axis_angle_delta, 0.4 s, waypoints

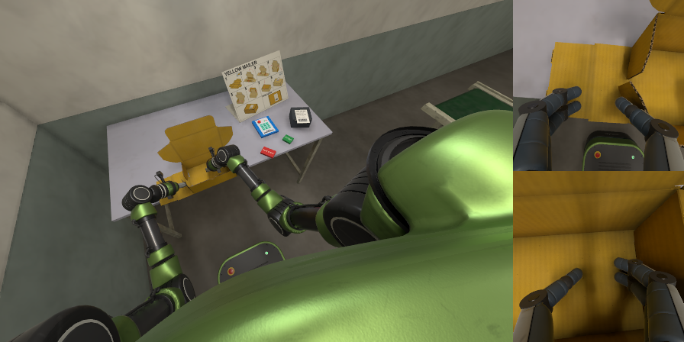R 621 -40 23, 44 -6 -90, 2 -100 8, 44, tips 0 -32 145, 12 30 147, -12 30 147. L 564 192 56, 47 0 -88, 1 -100 0, 48, tips 0 33 146, 12 -32 146, -12 -32 146. Base. Camera 89 -28 821, 45 -21 -87, -42 -91 0

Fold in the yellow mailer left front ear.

right position: -0.1 0.1 -1.4; rotation: -0.37 0.93 0.06 0.7; gripper: 5.4; thumb: 0.0 -1.1 0.2; index: 0.0 0.0 0.0; middle: 0.0 -0.2 0.1
left position: 0.3 -7.2 0.0; rotation: -0.02 1.00 0.00 11.8; gripper: 5.0; thumb: 0.0 0.1 0.0; index: 0.0 0.0 0.0; middle: 0.0 0.0 0.0
base: 0.0 0.0 0.0
